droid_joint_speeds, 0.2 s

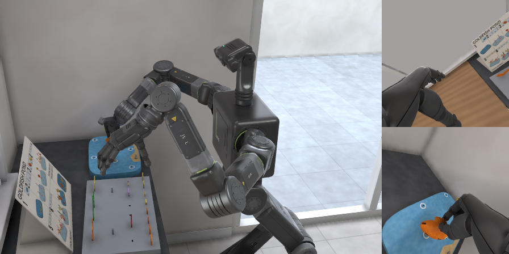R joints 103 55 -112 109 -126 96 -62, 482 -367 154, 3 -10 -99, 45 -89 10, 0, tips 15 38 124, 17 52 126, 7 45 62, -10 43 56, -22 42 50. L joints 99 55 -39 90 72 -115 23, 455 380 482, 0 0 -100, -100 0 0, 96, tips 15 12 123, 21 -106 124, 4 -106 125, -13 -107 122, -28 -104 102. Torso joints 303. Base. Camera 500 1346 1089, -20 -87 -46, -98 20 3

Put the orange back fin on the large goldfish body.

[-0.02, 0.00, -0.01, -0.01, -0.02, -0.02, 0.01, 1.00, 0.000, 0.000, 0.000, 0.000, 0.000, 0.000, 0.000, 0.000, 0.000, 0.000, 0.000, 0.000, 0.000, 0.000, 0.000, 0.00, 0.00, 0.00, 0.00, 0.00, 0.00, 0.00, 0.00, 0.000, 0.000, 0.000, 0.000, 0.000, 0.000, 0.000, 0.000, 0.000, 0.000, 0.000, 0.000, 0.000, 0.000, 0.000, 0.000, 0.000, 0.000, 0.00]
